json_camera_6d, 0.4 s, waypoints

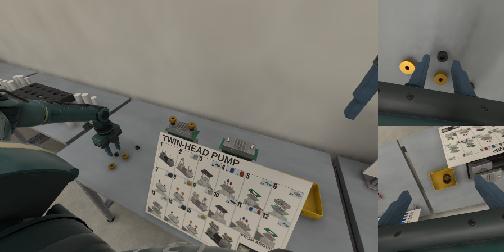R 294 -6 217, 0 77 64, -88 -31 37, 110. L -347 112 755, -1 77 64, 43 -58 69, 38. Base. Head 29 40. Camera 612, 0 -76 -64
{"right": {"position": [0.294, -0.006, 0.217], "rotation": [-0.478, 0.566, -0.672, -0.878, -0.307, 0.366], "gripper": 0.110}, "left": {"position": [-0.347, 0.112, 0.755], "rotation": [-0.904, -0.279, 0.324, 0.427, -0.579, 0.694], "gripper": 0.038}, "base": [0.000, 0.000, 0.000], "head": [0.498, 0.700]}

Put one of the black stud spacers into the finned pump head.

{"right": {"position": [0.294, -0.006, 0.217], "rotation": [-0.478, 0.566, -0.672, -0.878, -0.307, 0.366], "gripper": 0.110}, "left": {"position": [-0.346, 0.130, 0.774], "rotation": [-0.904, -0.279, 0.323, 0.427, -0.580, 0.694], "gripper": 0.038}, "base": [0.000, 0.000, 0.000], "head": [0.498, 0.700]}
